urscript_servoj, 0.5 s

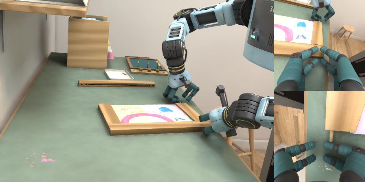R joints 65 55 -94 124 -100 90 -119, 273 -196 -1, -34 -11 -93, 92 15 -35, 16, tips 19 -16 109, 19 16 109, -19 16 109, -19 -16 109. L joints 8 72 -54 133 -82 29 -144, 265 68 29, 3 -84 -54, -97 -14 18, 4, tips 19 10 131, 19 -10 131, -19 -10 131, -19 10 131. Torso joints 672. Base. Camera 641 898 396, -16 -94 -31, -99 13 10
servoj([1.1284, 0.9644, -1.6462, 2.1621, -1.7408, 1.5724, -2.0803]) # right
rq_move(219) # right
set_thumb([0.019, -0.016, 0.109]) # right
set_index([0.019, 0.016, 0.109]) # right
set_middle([-0.019, 0.016, 0.109]) # right
set_ring([-0.019, -0.016, 0.109]) # right
servoj([0.1333, 1.2646, -0.9487, 2.3207, -1.4390, 0.5069, -2.5116]) # left
rq_move(246) # left
set_thumb([0.019, 0.010, 0.131]) # left
set_index([0.019, -0.010, 0.131]) # left
set_middle([-0.019, -0.010, 0.131]) # left
set_ring([-0.019, 0.010, 0.131]) # left
set_torso([0.672])
set_base([0.000, 0.000, 0.0000])

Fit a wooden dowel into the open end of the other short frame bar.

servoj([1.1232, 0.9136, -1.6448, 2.1562, -1.7416, 1.5782, -2.0351]) # right
rq_move(218) # right
set_middle([-0.019, 0.015, 0.109]) # right
set_ring([-0.019, -0.015, 0.109]) # right
servoj([0.1459, 1.2373, -0.9589, 2.3171, -1.4838, 0.5145, -2.4685]) # left
rq_move(247) # left
set_middle([-0.019, -0.012, 0.132]) # left
set_base([0.000, 0.000, -0.0002])
